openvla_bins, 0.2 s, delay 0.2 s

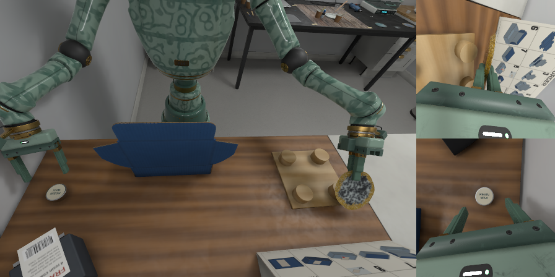R -469 100 537, 10 92 38, -94 21 -27, 84. L 447 115 569, -9 99 9, 3 9 -100, 7. Base. Camera 1395, 8 -61 -79

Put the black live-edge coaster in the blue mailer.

128 128 128 128 128 128 194 121 120 123 128 132 131 14 128 128 128
